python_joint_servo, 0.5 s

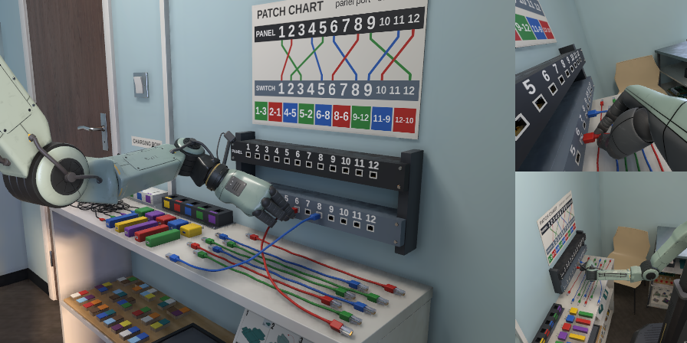R joints -87 25 67 -59 -79 145, 319 634 114, 45 64 -62, 82 -57 1, 0, tips 12 53 146, 22 62 149, 8 54 77, -13 51 69. Torso joints 701. Base. Camera 698 -254 411, -45 87 -20, 89 45 0
arm.servo_j([-1.517, 0.443, 1.163, -1.031, -1.372, 2.525])
arm.gripper.move(0.000)
arm.move_thumb(0.012, 0.053, 0.146)
arm.move_index(0.022, 0.062, 0.149)
arm.move_middle(0.008, 0.054, 0.077)
arm.move_ring(-0.013, 0.051, 0.069)
torso.move(0.701)
base.move(0.000, 0.000, 0.000)

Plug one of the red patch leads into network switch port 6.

arm.servo_j([-1.511, 0.479, 1.113, -1.035, -1.334, 2.540])
arm.move_thumb(0.020, 0.053, 0.147)
arm.move_index(0.023, 0.057, 0.148)
arm.move_middle(0.008, 0.053, 0.083)
arm.move_ring(-0.013, 0.050, 0.074)
